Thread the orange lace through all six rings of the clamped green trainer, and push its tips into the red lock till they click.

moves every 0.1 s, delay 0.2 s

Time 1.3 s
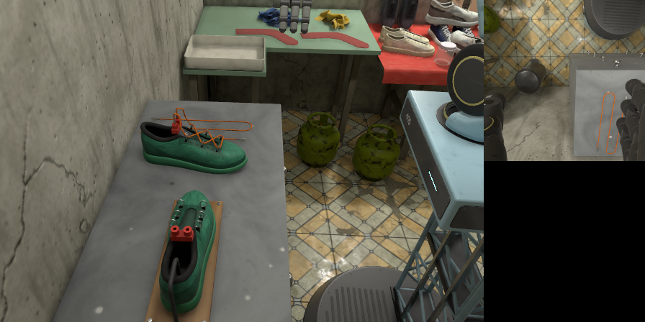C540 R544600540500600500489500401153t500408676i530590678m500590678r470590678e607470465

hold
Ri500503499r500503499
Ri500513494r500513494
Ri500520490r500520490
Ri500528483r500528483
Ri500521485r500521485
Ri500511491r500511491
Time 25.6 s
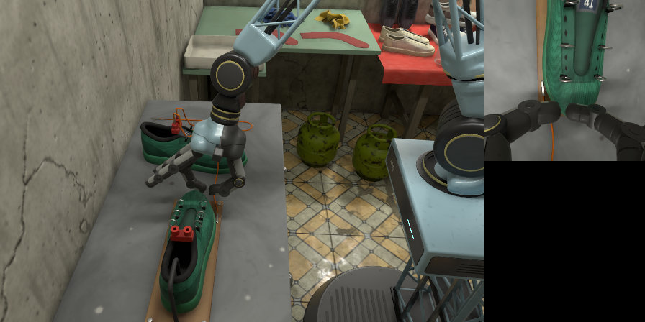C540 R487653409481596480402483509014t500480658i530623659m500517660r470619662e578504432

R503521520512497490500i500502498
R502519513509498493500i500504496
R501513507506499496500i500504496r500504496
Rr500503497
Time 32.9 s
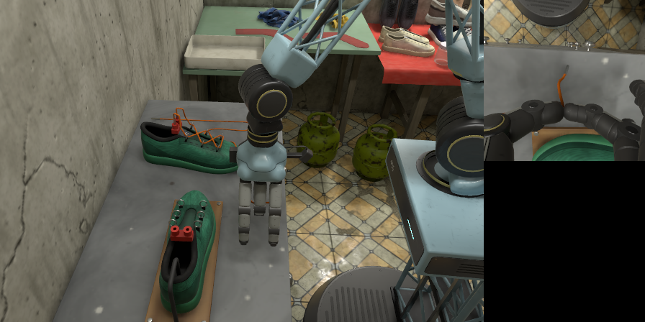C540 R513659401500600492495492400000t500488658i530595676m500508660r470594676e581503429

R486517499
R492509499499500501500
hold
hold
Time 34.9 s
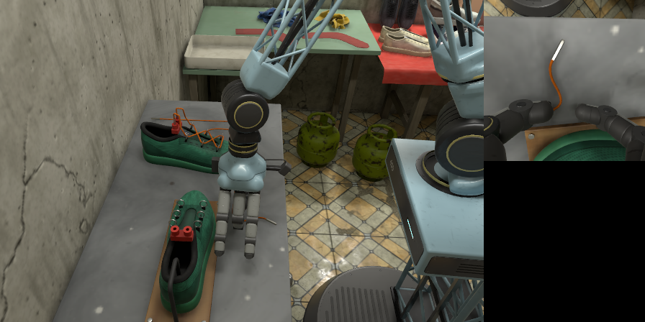C540 R507663401498599489482489402026t500474658i530623659m500524660r470624657e578504430

R531500502507525498500
R522509503505519497500
R512513502503512498500
R505510501502506499500
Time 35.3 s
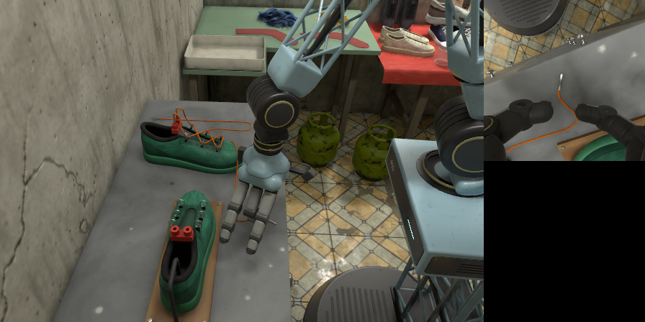C540 R520662402499600499449498414026t500474658i530623659m500524660r470625657e587500421

R502503500501502499500
hold
hold
R499510500499499500500
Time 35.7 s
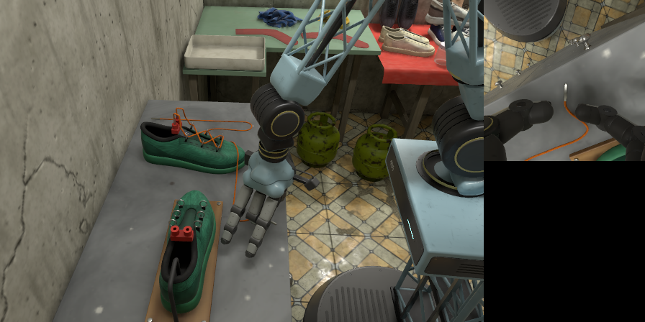C540 R521664402500600501444500417026t500474658i530623659m500524660r470625657e585500420

R499519499
R499517499
R500510500
R501505500
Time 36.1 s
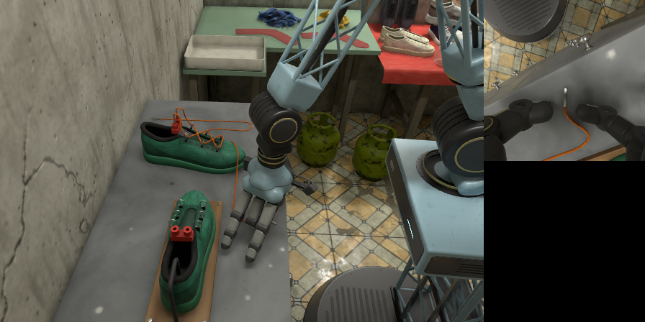C540 R521670402500600500445500417026t500474658i530623659m500524660r470625657e579503420

R500503500
hold
Rm500500501
hold
hold
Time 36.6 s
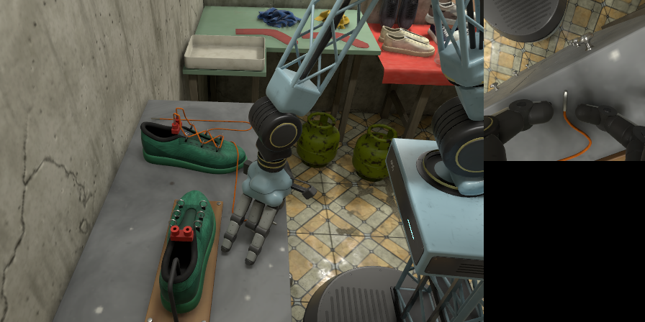C540 R521671402500600500445500417026t500475657i530623659m500523660r470625657e578503420

Rt500503501i500502498m500497501
R500503500t500504501m500496501
Rt500504500m500496500
Rt500504500m500495500
hold
Rm500496501
Rt500502501m500496501
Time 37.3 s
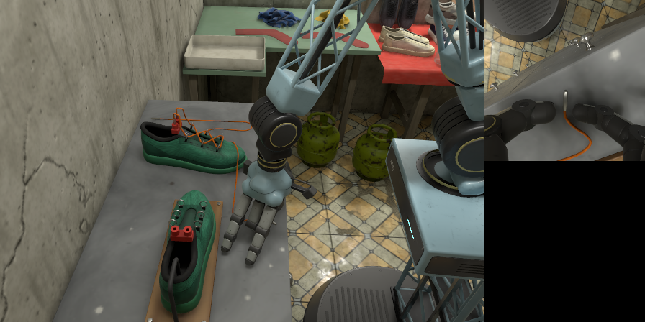C540 R521671402500600500445500417017t500478657i530622659m500518659r470625657e578503420

Rt500503501m500496501
Rt500503501m500496501
Rt500504501m500496501
Rt500504501m500496501
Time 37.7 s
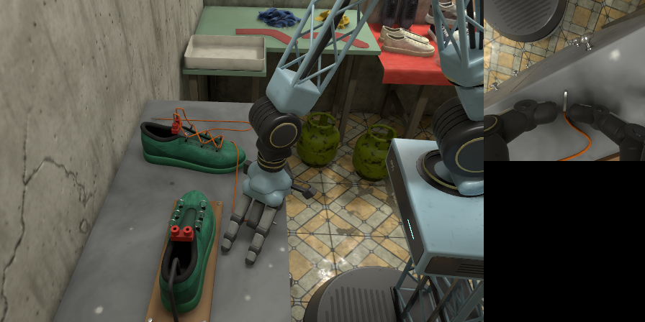C540 R521671402500600500445500417010t500481657i530622659m500514659r470625657e578503420

Rm500496501
Rt500504500m500496500
Rt500504500
hold
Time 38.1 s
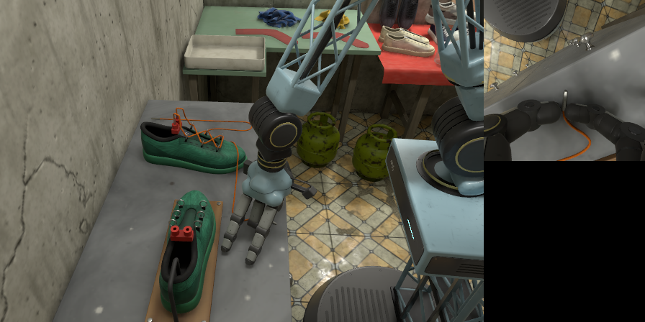C540 R521671402500600500445500417002t500484657i530622659m500509660r470625657e578503420

Rt500504501
Rt500499500i500502498m500498499r500499501
Rt500500499i500499500m500496498r500495505
R500502499t500501499i500497503m500495498r500493506
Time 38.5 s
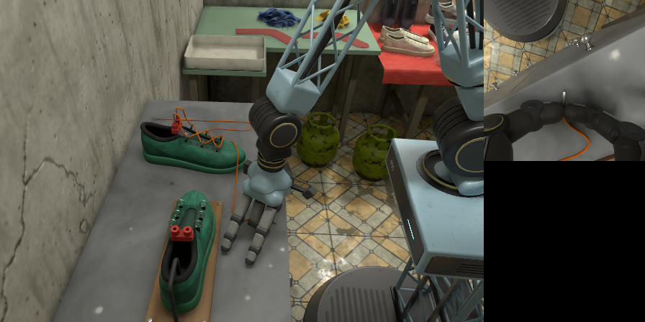C540 R521671402500600500445500417000t500487657i530622659m500508659r470625657e578503420

Rt500502499i500495504m500494498r500493506
R500496500t500503499i500493505r500492506
R500487500t500504499i500491507m500494497r500492506
R500475502i500492506m500493496r500492506
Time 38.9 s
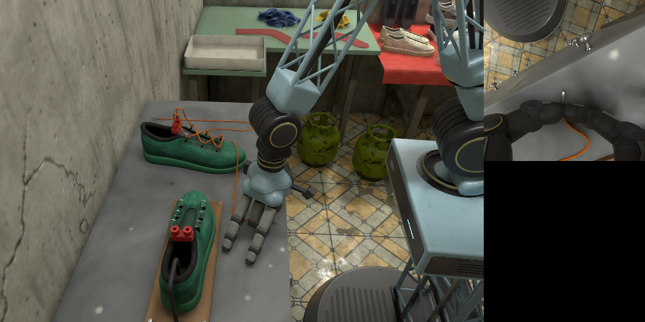C540 R521671402500600499445499417000t500486657i530619662m500507659r470619662e579503420

R498464506i500492505r500492505
R493455508r500492505
R488451508t500504498i500495503r500492505
R482454508498508500500i500493504r500492504
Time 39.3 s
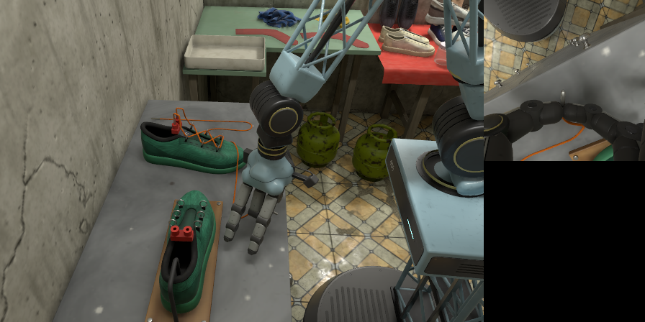C540 R520658404500600500445499417000t500487657i530608670m500507660r470609669e592498420

R475460507493524502500
R467469505490534505500r500495502
R460480503491538507500i500497501r500495502
R457493500492537508500
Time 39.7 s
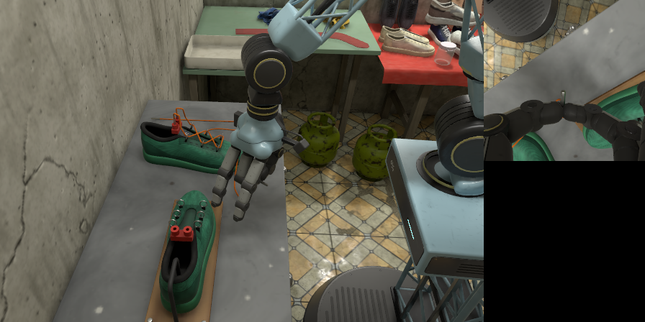C540 R511639407496600494427493432000t500487657i530601674m500507660r470600674e602496419

R459507499493536509500i500497501
R465518498494534509500i500496502r500498501
R473527498496530509500
R482531498498521508500
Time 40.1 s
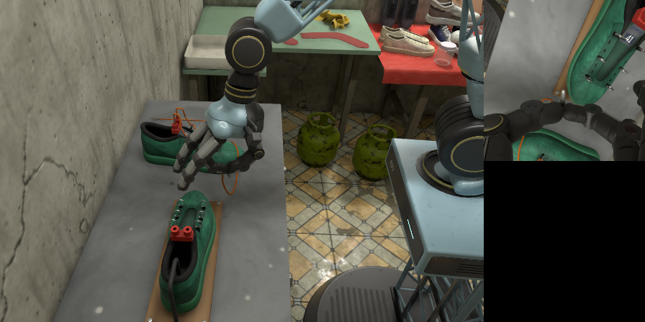C540 R493638407479597489404477482000t500487657i530598675m500507660r470596676e594497420

R490528498500510505500
R495520499
R498511500
hold
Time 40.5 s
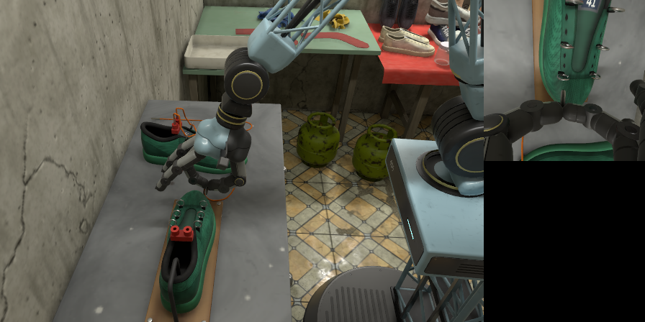C540 R485650406469595493405470508000t500487657i530595676m500507660r470594676e585500419

hold
hold
R499501497499500500500
R499501495
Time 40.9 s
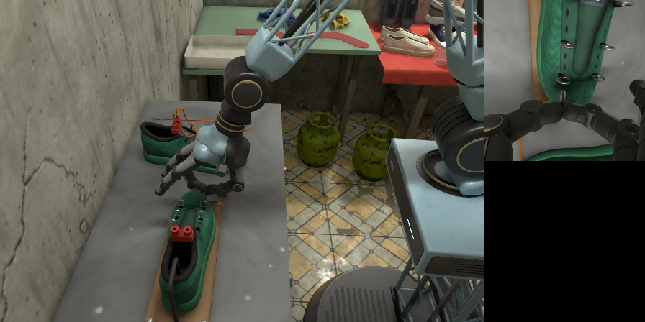C540 R485651406468595493405469507000t500487657i530595677m500507660r470594676e584501419

R499501495
R499501494
R500500494
R500500495499500500500
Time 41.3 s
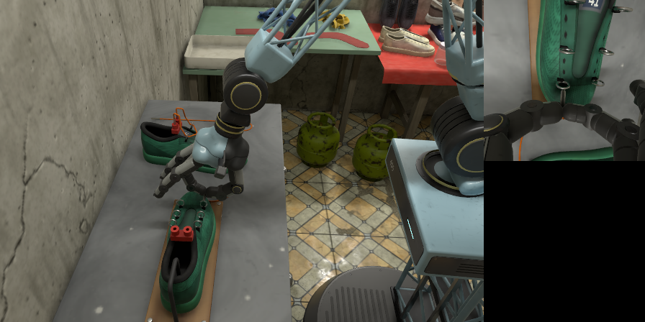C540 R485652404468595493405469508000t500487657i530595677m500507660r470594676e583501419

R500500495495500500500
R500501496492500500500e498502515
R500502498490500500500e497502516
R500502496490500501500
